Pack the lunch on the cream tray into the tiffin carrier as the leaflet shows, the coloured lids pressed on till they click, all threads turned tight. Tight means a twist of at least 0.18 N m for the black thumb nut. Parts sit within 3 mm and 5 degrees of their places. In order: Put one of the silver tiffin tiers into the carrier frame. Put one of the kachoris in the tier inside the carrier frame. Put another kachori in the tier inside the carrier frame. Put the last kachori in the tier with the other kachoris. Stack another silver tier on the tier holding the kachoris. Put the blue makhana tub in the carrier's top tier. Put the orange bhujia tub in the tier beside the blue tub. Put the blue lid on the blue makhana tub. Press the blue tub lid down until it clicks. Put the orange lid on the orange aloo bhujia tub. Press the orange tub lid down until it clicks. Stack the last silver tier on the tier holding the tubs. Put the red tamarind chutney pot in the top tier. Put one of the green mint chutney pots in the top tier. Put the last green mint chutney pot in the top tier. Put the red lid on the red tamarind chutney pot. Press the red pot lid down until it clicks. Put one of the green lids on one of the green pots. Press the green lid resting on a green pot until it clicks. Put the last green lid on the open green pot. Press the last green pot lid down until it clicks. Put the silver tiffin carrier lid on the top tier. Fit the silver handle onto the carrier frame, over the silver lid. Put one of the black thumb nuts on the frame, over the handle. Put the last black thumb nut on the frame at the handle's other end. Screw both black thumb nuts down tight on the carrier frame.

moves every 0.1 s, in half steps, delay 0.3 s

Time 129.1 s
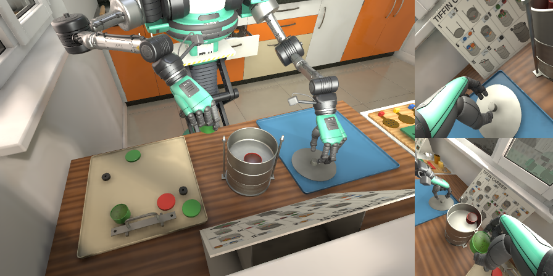C544 R502595364516598511562498421031t515515624i515577625m506544568r490541561l478541555e404553418 L584640370499600499483501599035t515478624i523428625m507428626r490460566l479461559e582600478

R600524496499510498500
R581534495500508500500
R561536496500506500500
R542534497499506498500
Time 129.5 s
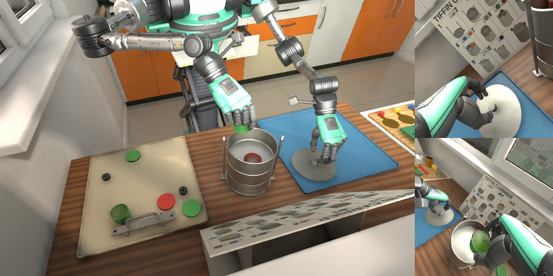C544 R524597362518598510556498417031t515515624i515577625m506544568r490541561l478541555e423554410 L584640370499600499483501599035t515478624i523428625m507428626r490460566l479461559e582600478

R524526498e523504497
R510514500
R503502500
hold
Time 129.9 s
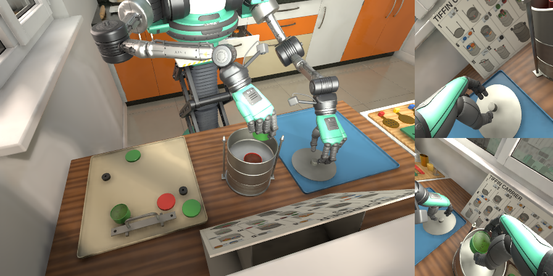C544 R534604362518598509552498415031t515515624i515577625m506544568r490541561l478541555e433556408 L584640370499600499483501599035t515478624i523428625m507428626r490460566l479461559e582600478

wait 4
R498500501
hold
hold
R498498501
hold
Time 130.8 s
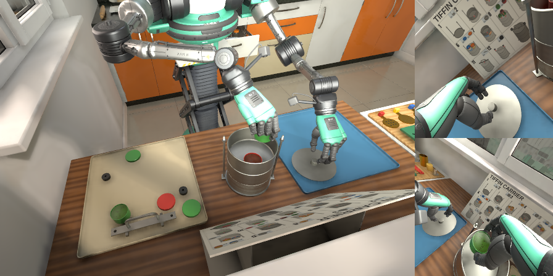C544 R535604362518598509552498415031t515515624i515577625m506544568r490541561l478541555e433556408 L584640370499600499483501599035t515478624i523428625m507428626r490460566l479461559e582600478

R498506501
R500520500
R498538501501502502500
R498550501
R500550500
R500542500
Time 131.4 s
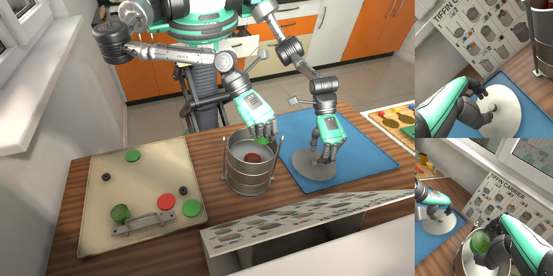C544 R534609362518598509552498414031t515515624i515577625m506544568r490541561l478541555e433558408 L584640370499600499483501599035t515478624i523428625m507428626r490460566l479461559e582600478

R500532500
R498524501
R500514500
R500506500
